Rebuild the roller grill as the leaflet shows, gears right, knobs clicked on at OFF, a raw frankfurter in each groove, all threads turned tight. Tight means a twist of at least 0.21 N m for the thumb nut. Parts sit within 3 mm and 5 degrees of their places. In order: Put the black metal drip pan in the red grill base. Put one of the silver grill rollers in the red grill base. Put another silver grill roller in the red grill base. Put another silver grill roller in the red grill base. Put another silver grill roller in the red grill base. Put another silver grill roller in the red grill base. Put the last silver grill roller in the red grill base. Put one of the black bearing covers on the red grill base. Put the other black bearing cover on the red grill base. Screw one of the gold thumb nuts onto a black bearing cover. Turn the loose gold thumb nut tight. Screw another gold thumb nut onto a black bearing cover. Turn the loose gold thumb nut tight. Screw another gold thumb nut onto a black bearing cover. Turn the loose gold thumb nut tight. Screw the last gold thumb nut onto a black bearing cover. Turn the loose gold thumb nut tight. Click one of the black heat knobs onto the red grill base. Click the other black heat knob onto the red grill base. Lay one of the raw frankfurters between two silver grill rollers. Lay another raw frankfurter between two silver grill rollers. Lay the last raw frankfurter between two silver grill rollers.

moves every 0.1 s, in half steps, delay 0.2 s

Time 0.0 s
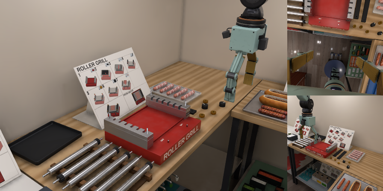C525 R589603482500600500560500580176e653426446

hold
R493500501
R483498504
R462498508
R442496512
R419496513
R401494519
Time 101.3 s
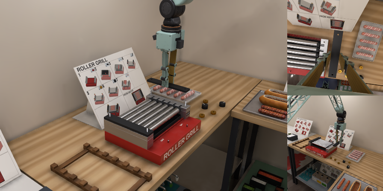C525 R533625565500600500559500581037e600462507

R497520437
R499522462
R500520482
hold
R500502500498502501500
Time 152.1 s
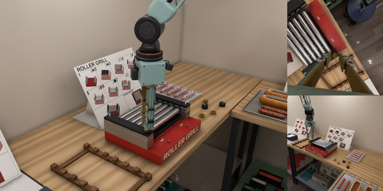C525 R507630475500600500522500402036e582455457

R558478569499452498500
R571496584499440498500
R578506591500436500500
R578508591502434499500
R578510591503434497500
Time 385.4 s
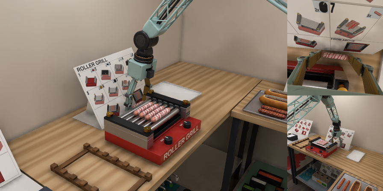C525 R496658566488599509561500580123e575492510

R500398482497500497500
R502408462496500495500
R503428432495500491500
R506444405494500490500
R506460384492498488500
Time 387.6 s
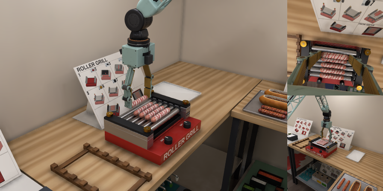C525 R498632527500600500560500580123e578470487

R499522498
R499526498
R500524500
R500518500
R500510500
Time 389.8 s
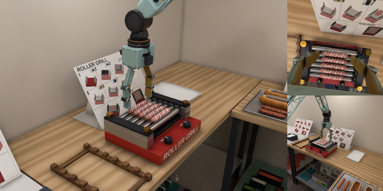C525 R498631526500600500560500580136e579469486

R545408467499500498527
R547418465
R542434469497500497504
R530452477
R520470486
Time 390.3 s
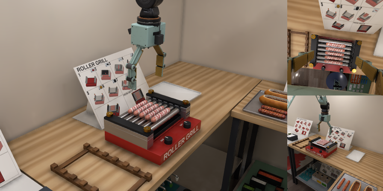C525 R508608520498600501560500580172e593452478

R508488494
hold
hold
hold
hold
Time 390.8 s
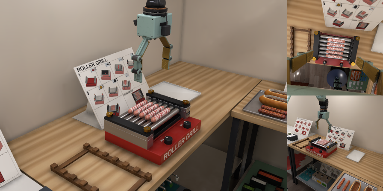C525 R512601516499600500560500580176e599446474

hold
hold
hold
hold
hold
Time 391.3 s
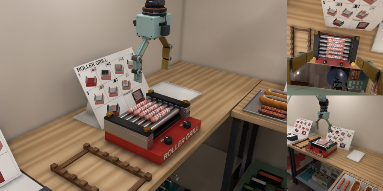C525 R512601516500600500560500580176e598447475

hold
hold
hold
hold
hold
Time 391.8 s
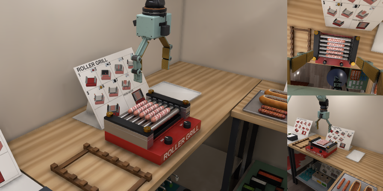C525 R512601516500600500560500580176e598447475

done
